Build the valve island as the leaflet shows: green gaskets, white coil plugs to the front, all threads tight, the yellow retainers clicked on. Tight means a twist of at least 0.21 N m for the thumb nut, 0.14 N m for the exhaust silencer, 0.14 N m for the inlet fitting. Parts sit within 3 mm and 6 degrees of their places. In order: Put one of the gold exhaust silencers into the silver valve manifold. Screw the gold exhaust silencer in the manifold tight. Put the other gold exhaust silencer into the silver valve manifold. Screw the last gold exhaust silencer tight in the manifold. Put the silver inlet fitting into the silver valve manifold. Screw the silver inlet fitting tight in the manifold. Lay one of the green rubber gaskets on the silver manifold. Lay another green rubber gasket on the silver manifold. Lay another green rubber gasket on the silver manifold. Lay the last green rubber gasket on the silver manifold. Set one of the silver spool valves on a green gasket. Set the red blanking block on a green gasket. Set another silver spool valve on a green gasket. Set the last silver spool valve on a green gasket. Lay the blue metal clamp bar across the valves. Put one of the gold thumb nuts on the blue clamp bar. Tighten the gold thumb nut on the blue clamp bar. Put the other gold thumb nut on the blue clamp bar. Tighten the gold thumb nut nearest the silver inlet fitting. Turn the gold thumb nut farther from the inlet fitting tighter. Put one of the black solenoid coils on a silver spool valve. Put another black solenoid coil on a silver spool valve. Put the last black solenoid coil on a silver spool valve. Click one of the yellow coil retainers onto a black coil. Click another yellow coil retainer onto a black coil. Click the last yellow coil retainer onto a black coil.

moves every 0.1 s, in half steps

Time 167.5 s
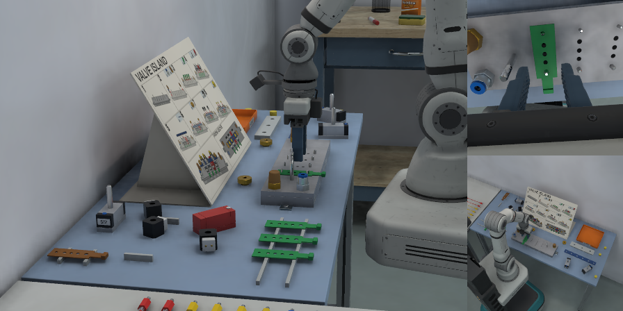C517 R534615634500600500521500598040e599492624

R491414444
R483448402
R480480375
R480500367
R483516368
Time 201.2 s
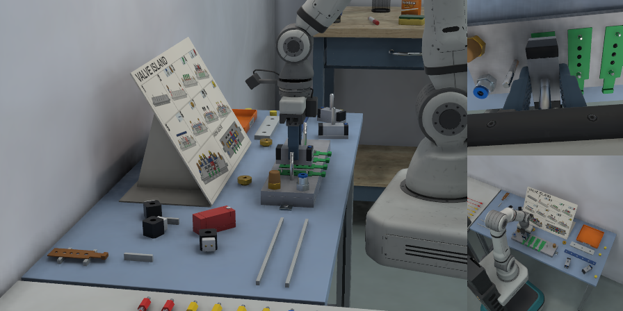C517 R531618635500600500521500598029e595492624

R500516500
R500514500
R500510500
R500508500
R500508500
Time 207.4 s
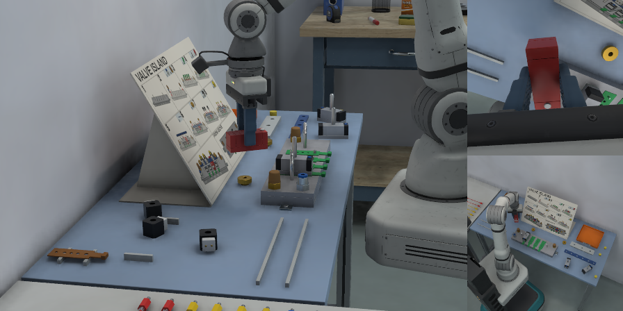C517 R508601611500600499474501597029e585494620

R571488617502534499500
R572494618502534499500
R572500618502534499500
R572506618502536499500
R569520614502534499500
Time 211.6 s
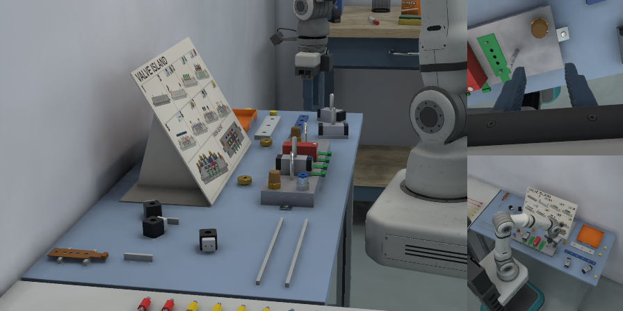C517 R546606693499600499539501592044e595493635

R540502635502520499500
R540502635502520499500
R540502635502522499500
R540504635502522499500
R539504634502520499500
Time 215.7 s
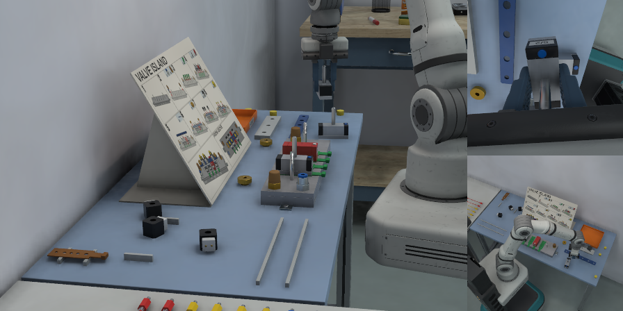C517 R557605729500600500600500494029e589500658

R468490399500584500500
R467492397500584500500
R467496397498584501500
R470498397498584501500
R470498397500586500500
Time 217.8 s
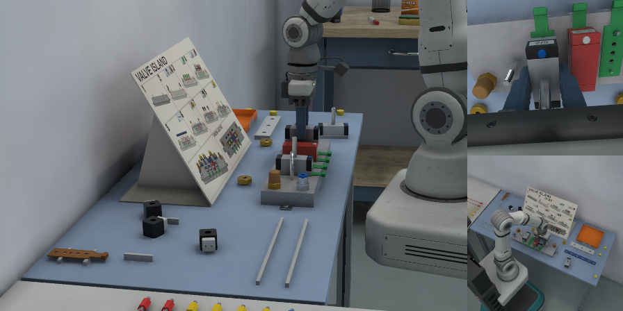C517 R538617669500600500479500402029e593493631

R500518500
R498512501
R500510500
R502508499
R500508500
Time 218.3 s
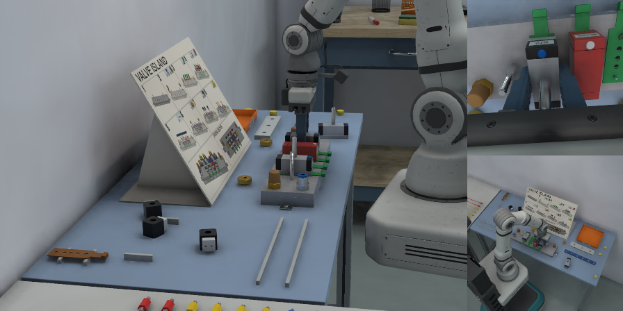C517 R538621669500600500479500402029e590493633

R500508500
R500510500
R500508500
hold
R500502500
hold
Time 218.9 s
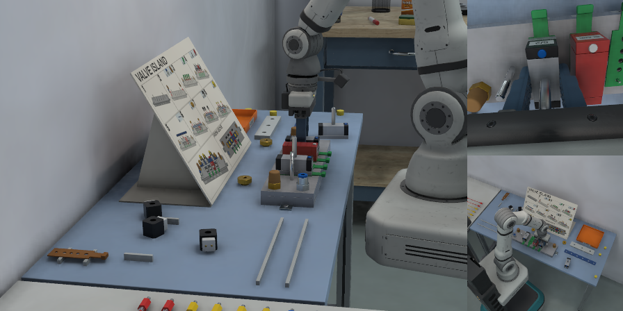C517 R538623669500600500479500402029e588494634

hold
R500502500500500497510
R500502500500500497507
hold
R500502500500500500500
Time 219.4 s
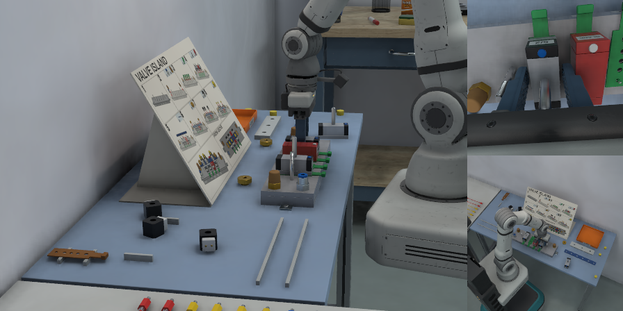C517 R538623669501600500479500402036e588494635

R500482500
R500452500
R501420502500500500540
R502396503500496500540
R511408524500478500540
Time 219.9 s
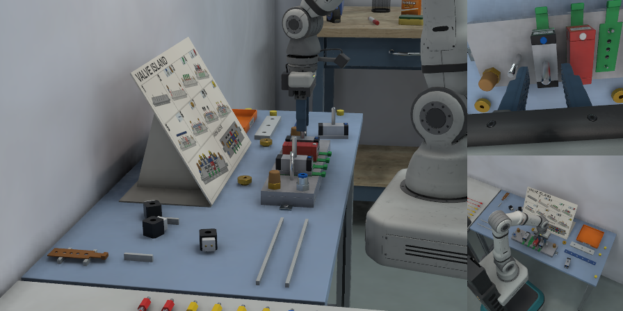C517 R538609669500600500480500402036e598492628

R525446556500450500540
R536482583499428498540
R539498591499420498534
R542500591500418500500
R542502591500418500500
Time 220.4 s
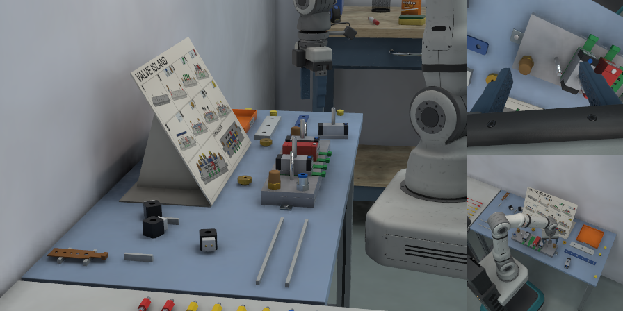C517 R547602687500600500536500407081e599492630

R540502593502416499500
R540502593502416499500
R540504590502418499500
R539508588500422500500
R536514581500428500500
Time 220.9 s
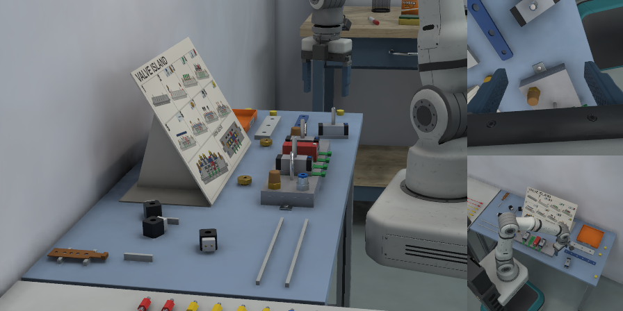C517 R557602710500600500588500453088e595494642

R532520571502436499500
R525528556502450499500
R516536538502466499500
R510532523500480500500
hold
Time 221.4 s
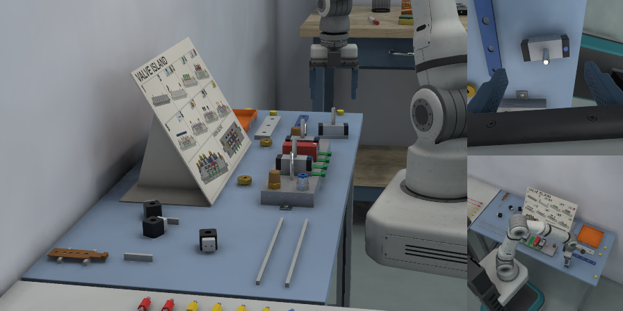C517 R562609723500600500600500491088e592497653

hold
hold
R500500500
R500502500
R500512500
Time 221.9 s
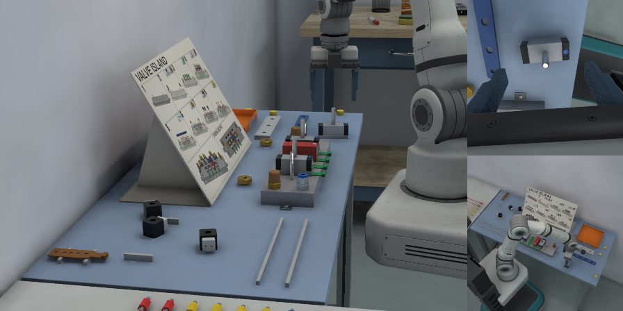C517 R562610723500600500600500492088e592497654

R500526500
R500548500
R500564500
R502576499
R502576499
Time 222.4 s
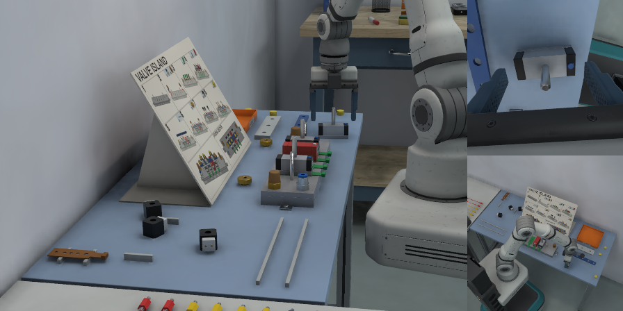C517 R563625723500600500600500492088e589501661

R500554500
R500528500
R500510500
R500506500503500500460
R500502500502500499460
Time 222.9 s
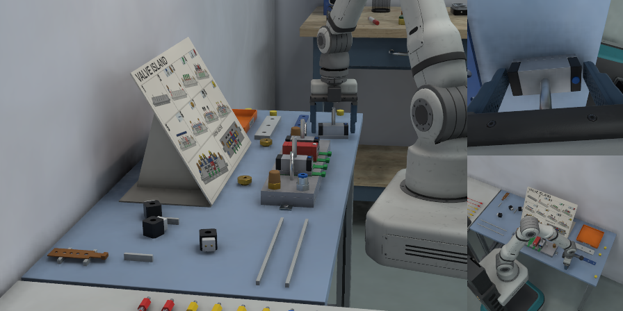C517 R562631723500600501600500492081e587503666

R500500500500500500460
R500498500500498500460
R500500500500500500490
R500500500500500500490
R500496500500500500490
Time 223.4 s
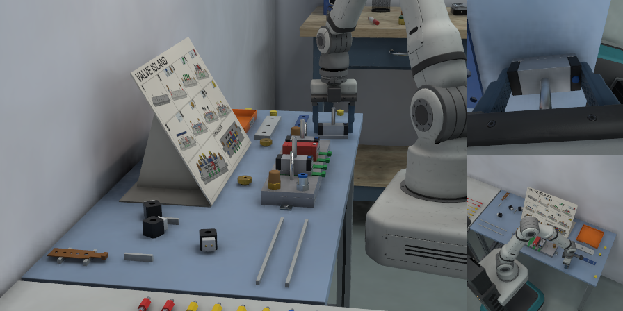C517 R563631723500600500600500492073e587503666

R500476500
R499450498
R497422490
R491408474500502500500
R480406447
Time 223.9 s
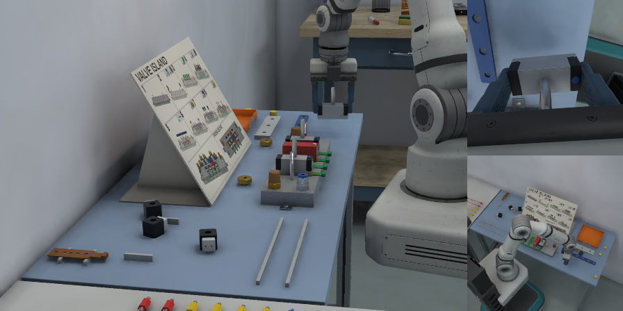C517 R561615720500600501600500491073e590498656

R471414422500504500500
R462432401498504501500
R458448389498506501500
R455466381498506501500
R454478377499506498500
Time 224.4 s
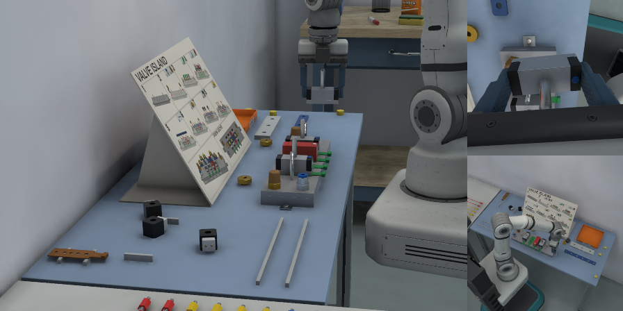C517 R551601693500600501599500487073e598492632

R454488377497506500500
R453494378498506501500
R454500377498506501500
R454508377498506501500
R455522381498506501500
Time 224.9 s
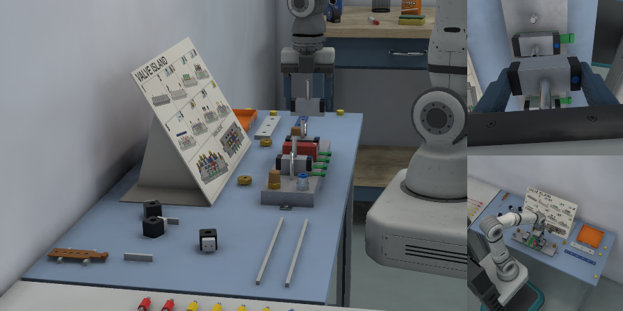C517 R540601663500600501598500482073e606492622

R458536391
R469552416498504501500
R478562441
R489562468
R495554486
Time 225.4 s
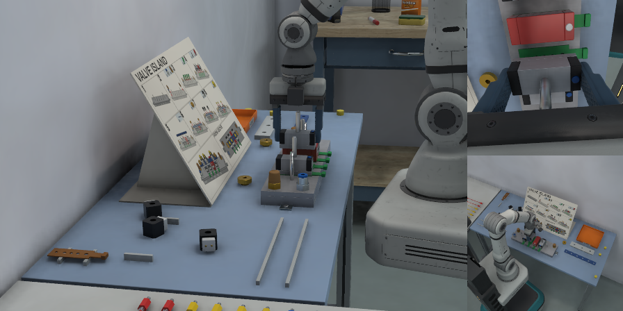C517 R534614646500600501598500479073e599492625

R498532497
hold
hold
hold
hold
R500508500
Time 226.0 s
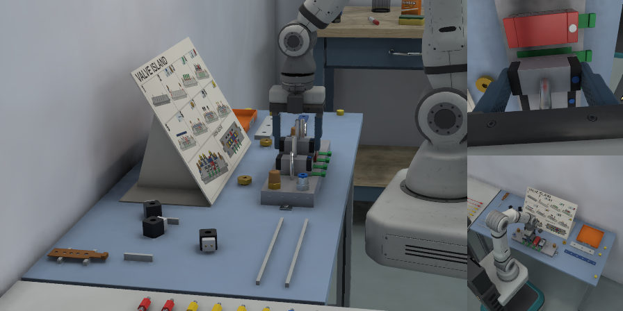C517 R534617646500600501598500479073e596492626

R502514499
R500516500499500498500
R500514500
R500512500
R500508500
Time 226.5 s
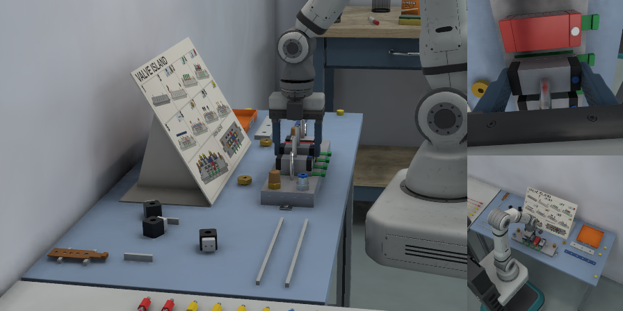C517 R534621646501600500598499479073e592493627

R500506500
R500508500
R502510499
R500510500
hold
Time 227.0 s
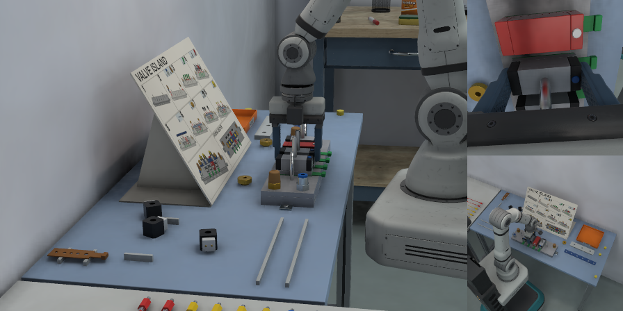C517 R534623646501600500598499479073e590493628

hold
R500502500500500500510
R500502500500500500509
hold
hold
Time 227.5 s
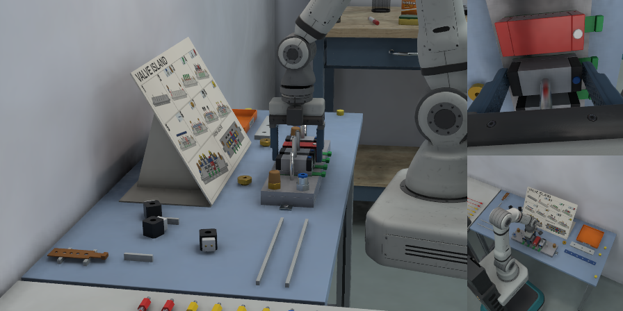C517 R534623646500600500598500479082e590493628

R500494500
R500470500
R501440504500502500460
R503420523500502500460
R505416549500500500466
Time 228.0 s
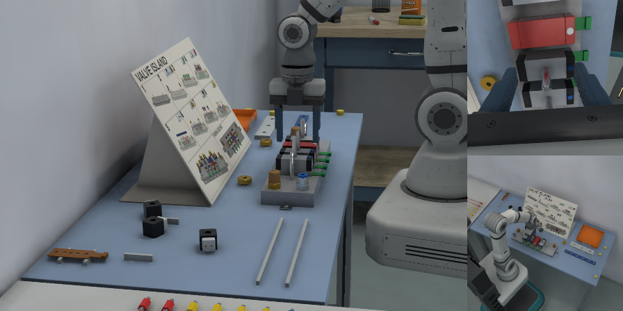C517 R534611649500600500598500479060e598492625

R506436584
R509458608
R511480624
R512490629
R512498629
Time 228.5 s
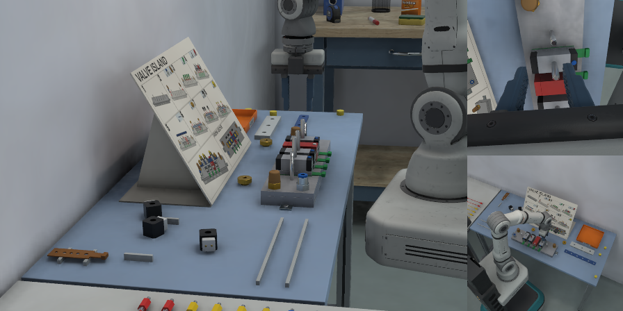C517 R537602677500600499598500479040e598492628

R512502629
R512506629
R512510629
R511516630
R512522629
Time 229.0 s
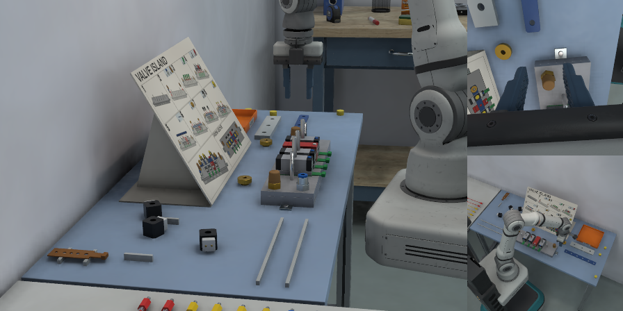C517 R539604709500600499598500479040e588496645

R513530626
R512538622
R509550614
R507560602
R506568578
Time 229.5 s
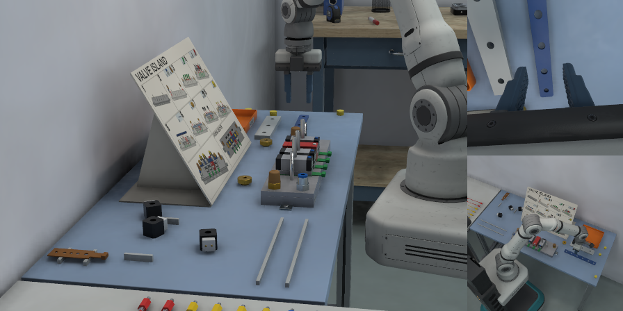C517 R542615738501600500598499479040e580506667

R505572554
R502566529501500502500
R501554514
R501530504
R500512500
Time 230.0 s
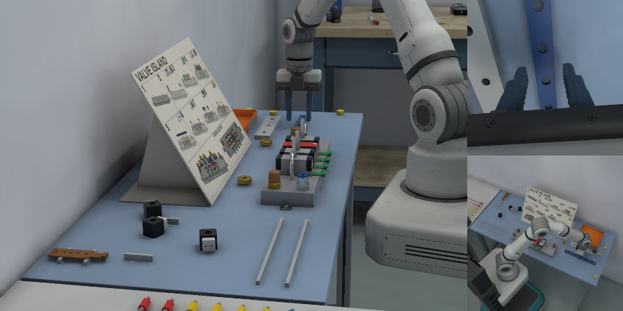C517 R543628743500600500598500479040e577513678

hold
hold
R499512498
R499520498
R499522498
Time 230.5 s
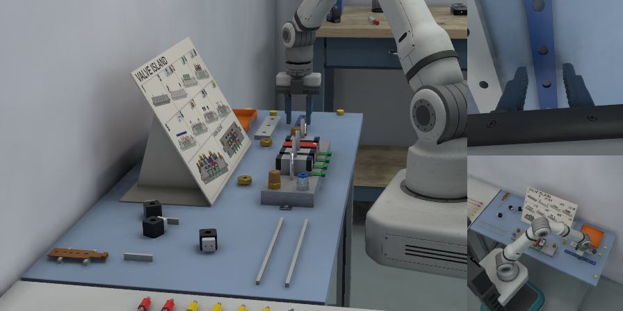C517 R542631743500600500598500479040e576514678

R500514500
R500512500
R500512500
R500510500
R500504500500500500460
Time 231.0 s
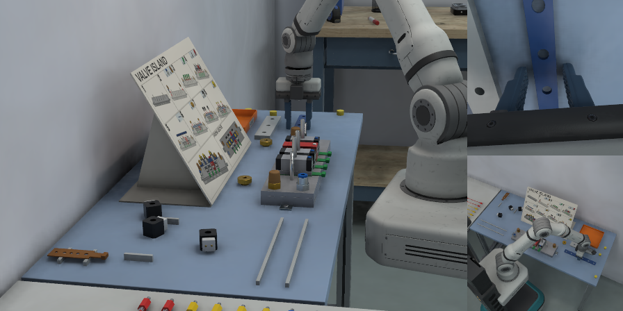C517 R542634743500600500598500479040e575515680

hold
hold
hold
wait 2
R500496500
R500476500
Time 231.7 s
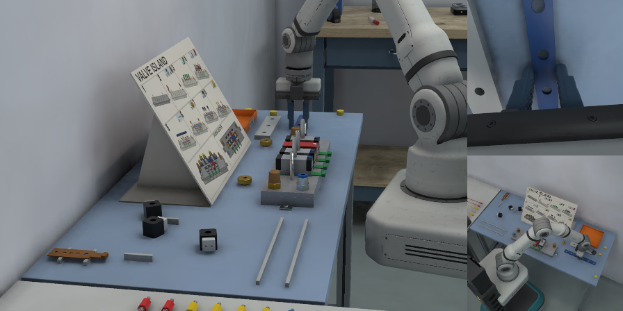C517 R542634743500600500598500479025e575515680

R500448497
R500418487
R498404471
R495400444
R492406416
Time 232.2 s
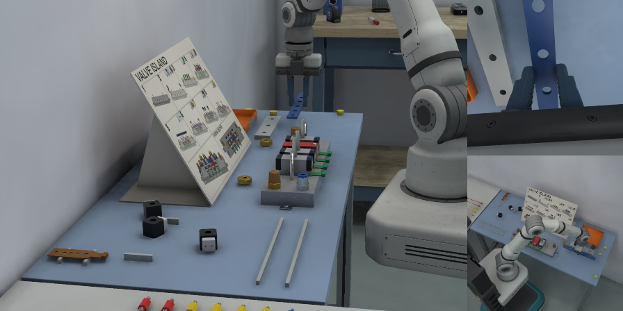C517 R542615737500600500598500479025e580506668

R490420394
R491438382
R491456372
R490466367
R488474366
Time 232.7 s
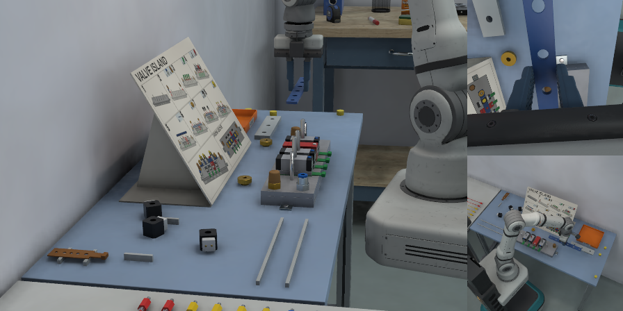C517 R539600707500600501598500479025e589495643

R489480366
R487486364
R487490364
R489496366
R491500372
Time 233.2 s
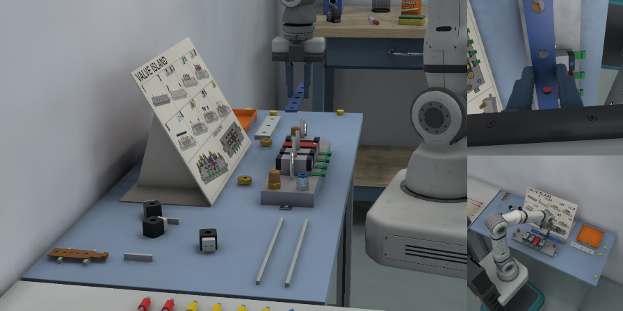C517 R537596673500600501598500479025e602492625

R491506386
R490512404
R492524433
R495530461
R500524483
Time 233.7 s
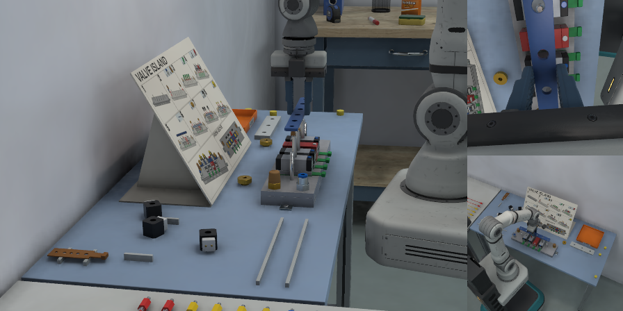C517 R535600653500600500598500479025e607492622

R500510493500500500500
hold
hold
hold
R501508502
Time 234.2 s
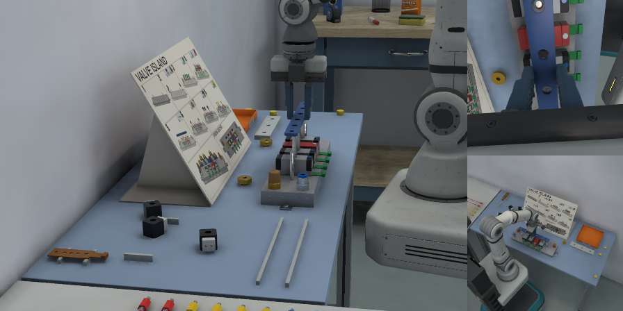C517 R535602652500600500598500479025e606492622

R500516500
R500518500
R500514500
R500510500
R500510500
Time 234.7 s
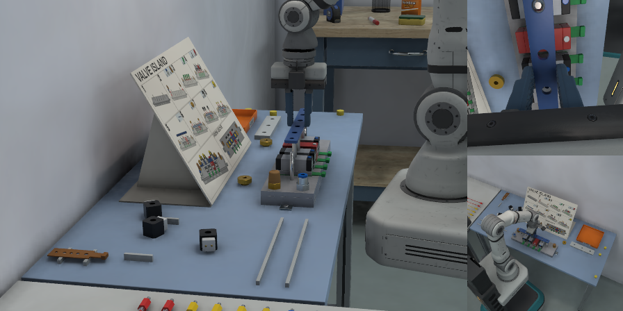C517 R535606652500600500598500479025e604492623

R500508500
R500510500
R500514500
R500520500
R500522500
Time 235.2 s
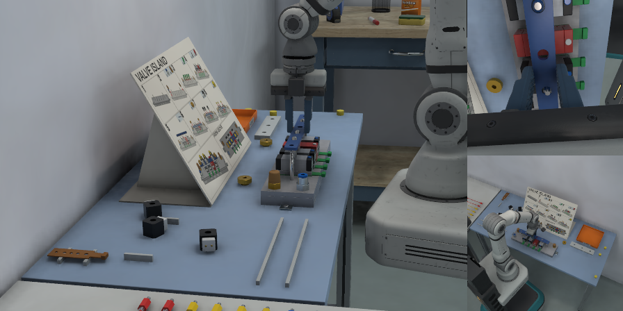C517 R535610652500600500598500479025e601492624

R502522499
R502522499
R500522500
R500522500
R500522500
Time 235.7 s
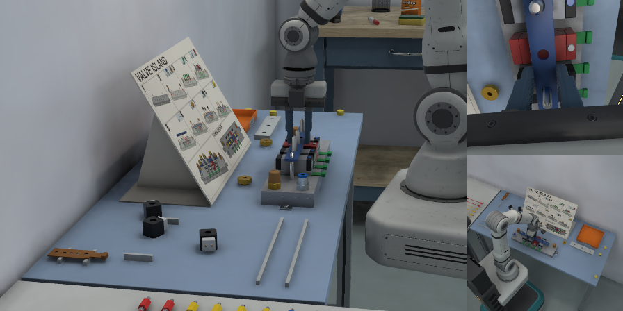C517 R535616652500600500598500479025e597492626

R500516500
R500510500
hold
hold
R501502502500500500511
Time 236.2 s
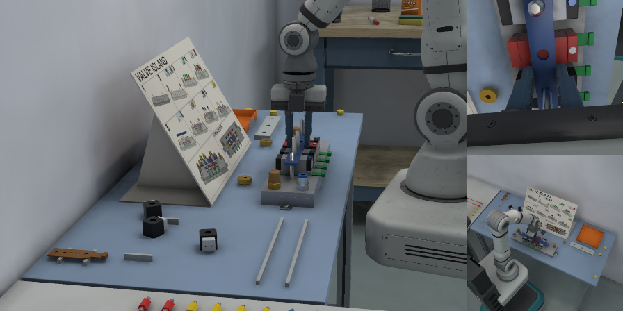C517 R535617652500600500598500479025e595492627

hold
hold
hold
R500496500500498500508
R498468501
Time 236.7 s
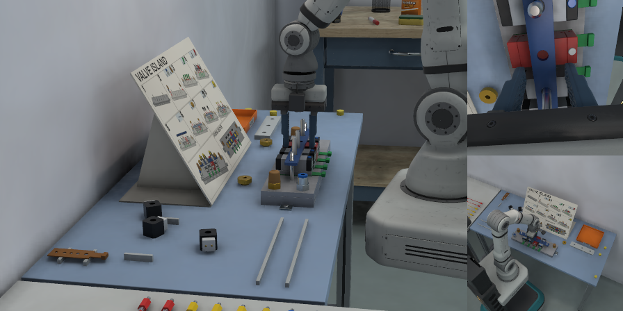C517 R535617652500600500598500480044e595492627

R496440511500492500500
R490428540500468500500
R480438573500442500500
R473462596499426498500
R473482603500420497500
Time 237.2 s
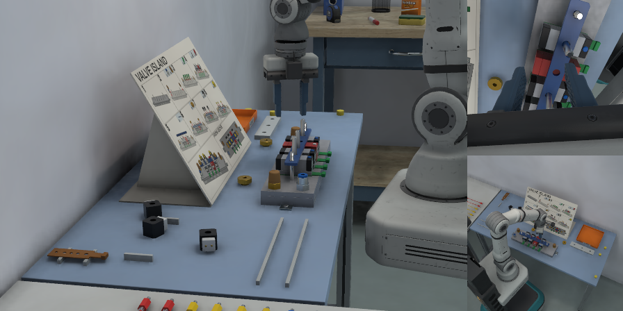C517 R531603667500600499598500521044e598492627

R473498606502416499500
R471506607500414500500
R470516606500414500500
R471526605501416502500
R475542602501418502500
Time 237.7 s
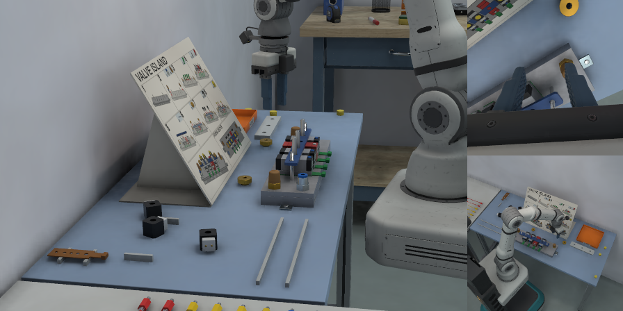C517 R524606693500600499558501581044e583496641

R475556597501424502500
R478570577502440499500
R484576552502458499500
R493570528503476500500
R497558512501488502500
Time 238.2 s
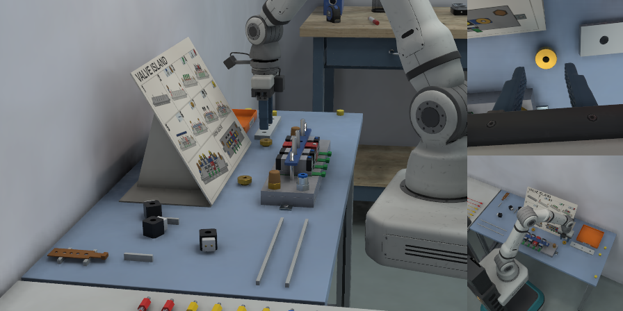C517 R520623708500600500522500598044e570504657

R500534503
R500514500
hold
hold
hold
R500510500
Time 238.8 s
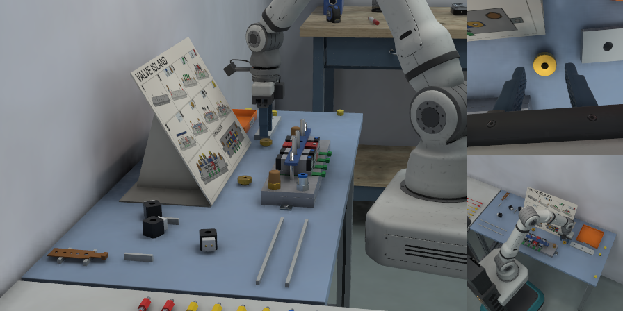C517 R520626708500600500521500598044e569506659

R500522500
R500528500
R500524500
R499516498
R500512500
